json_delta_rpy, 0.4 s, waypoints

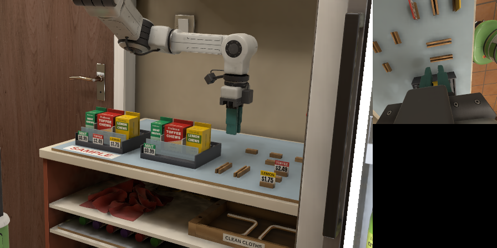R 659 -214 125, 2 0 -100, -100 0 -2, 16. Base. Camera -579 -747 436, 85 47 -22, 49 -87 4

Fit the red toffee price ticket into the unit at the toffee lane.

{"arm": {"position": {"x": 31.4, "y": -136.4, "z": -44.9}, "rotation": {"roll": -0.1, "pitch": 0.8, "yaw": 0.0}}, "base": {"forward": 0.1, "left": -0.2, "turn_left": 0.0}}
